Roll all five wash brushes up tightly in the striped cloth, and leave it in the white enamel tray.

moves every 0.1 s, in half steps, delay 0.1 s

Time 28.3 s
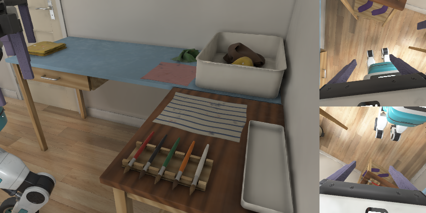C531 R420564371500600500497500600128e369515319 L394558434500600500503500400128e363507501

hold
R502508496 L508506509
R504522486500502500500 L517514522
R509542474500504500500 L531526542500502500500
R511558464500506500500e511538458 L547536560
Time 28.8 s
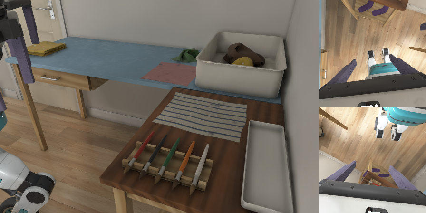C531 R421567369500600500498500600128e369516318 L396560438500600500503500400128e363508503

R514568458500506500500 L554542570500504500500
R514570456500506500500 L556544573e511534549
R511558464 L556544573500504500500e509532543
R507540475500504500500 L556544573e509534540
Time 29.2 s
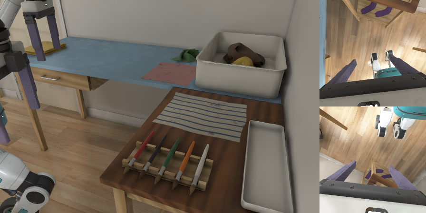C531 R424582360500600500502500600128e370524309 L408569453500600499501499400128e366515513

R504522486 L555544574501502499500
R503508495 L555544574501502499500
L556544573501504499500
R500500500 L555544571
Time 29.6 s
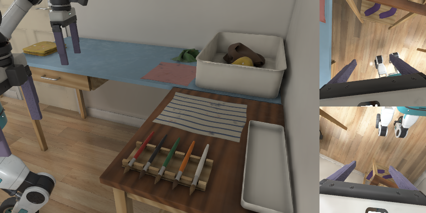C531 R425586357500600500504500600128e370527306 L420579470500600499498499400128e368524523

L546536558500502500500e505522517
L533524543
L518512524501502499500
L508506509
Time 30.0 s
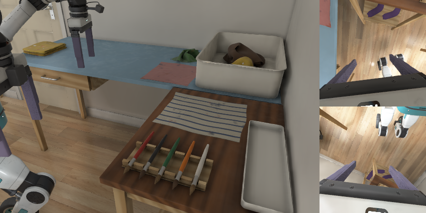C531 R425586357500600500504500600128e370527306 L429586482499600499497499400128e370530527

hold
hold
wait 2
B500500504
B500500516
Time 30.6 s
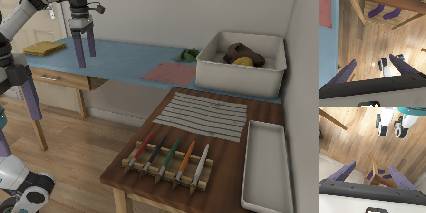C531 R425586357500600500503500600128e370527306 L429586482500600500496500400128e370530527

B500500531
R500500503 L498500504 B500500545
R500500503 L497500503500498500500 B500500556
R500500503 L499500501 B500500564
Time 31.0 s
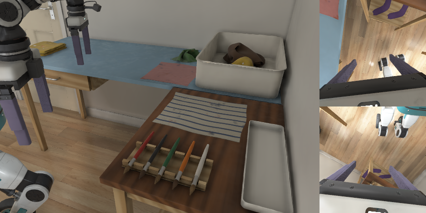C531 R431586369500600500493500600128e380527311 L421586494500600500507500400128e360530531

R501500501 B500500569
B500500570
B500500566
B500500559
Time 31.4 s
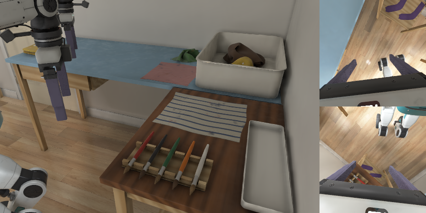C531 R438586394500600500472500596128e400527326 L403586514500600500529500404128e335530537

B500500549
B500500537
B500500522
R500500497 L501500499
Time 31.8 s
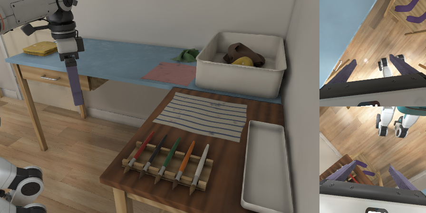C531 R440586410500600500459500591128e413527339 L388586524500600500541500409128e316530538

L503500497 B505500500
R500500497 B514500499
B523500500
B530500500
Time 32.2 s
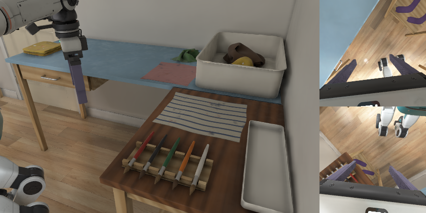C531 R443586412500600500459500591128e417527341 L392586526500600500542500409128e317530539

B537500500
B544500500
B551500500
B556500500
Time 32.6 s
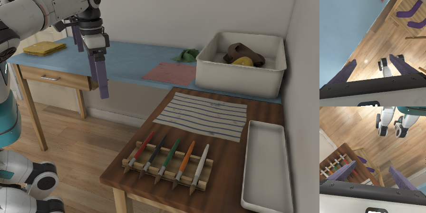C531 R459586420500600500459500591128e430527349 L407586534500600500542500409128e332530547

B561500500
B564500500
B567500500
B568500500
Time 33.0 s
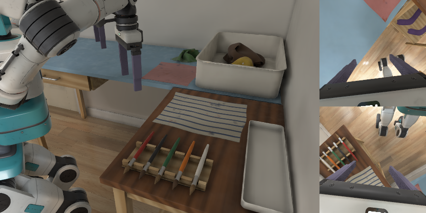C531 R483586433500600500459500591128e454527361 L431586547500600500542500409128e355530560

B569500500
B569500500
B568500500
B565500500
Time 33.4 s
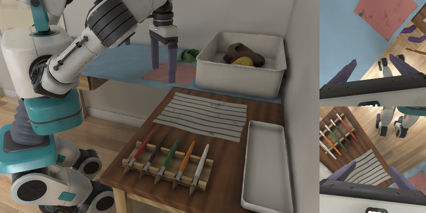C531 R510586448500600500459500591128e481527376 L458586562500600500542500409128e382530574

B562500500
B558500499
B553500499
B546500500
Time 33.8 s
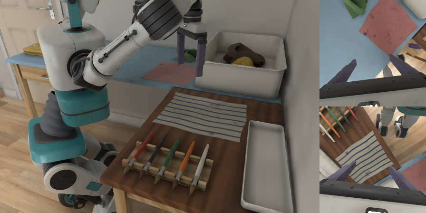C531 R534586461500600500459500591128e505527389 L482587575500600500542500409128e407530587

B540500500
B533500500
B525500500
B517500500
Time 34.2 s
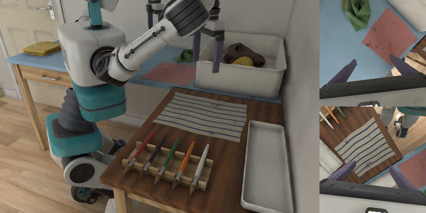C531 R549586469500600500459500591128e521527398 L497587583500600500542500409128e423530596

B509500500
B503500498
B500500490
B499500479
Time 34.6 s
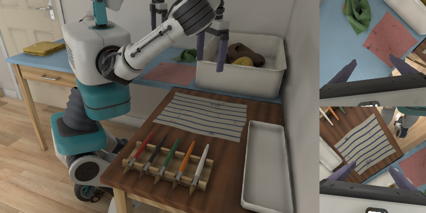C531 R552586470500600500459500591128e526527400 L501586584500600500541500409128e427530598

L501500499500502500500 B500500468
B500500458
R500500497 L501500499 B500500449
B500500442
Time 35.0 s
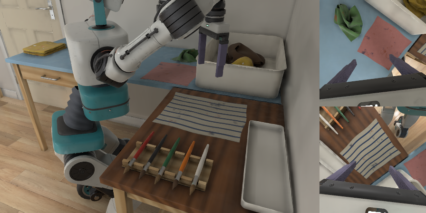C531 R550586457500600500469500595128e518527391 L512587576500600500530500405128e438530598

B501500435
B501500430
L501500499 B500500426
B500500423
